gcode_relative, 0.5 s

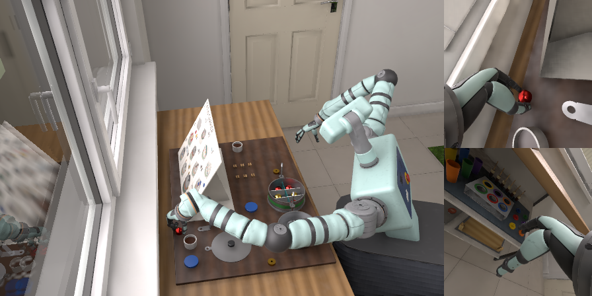R 429 -462 698, 0 0 -100, 97 26 0, 81, tips 13 -10 103, 18 89 104, 3 90 105. L 777 362 829, -6 5 -100, -98 21 6, 18, tips 13 -18 105, 13 -61 106, 5 -36 62. Base. Camera 280 1259 1954, 26 -75 -61, -95 -30 -4

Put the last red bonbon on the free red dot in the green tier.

T2 G91 G1 X-0.3 Y-0.4 Z0.9 A0.0 B0.0 C0.0 S0.0
T2 M100 (thumb) 0.1 -4.6 -0.8
T2 M100 (index) -0.1 5.8 -0.7
T2 M100 (middle) 0.0 0.0 -1.7
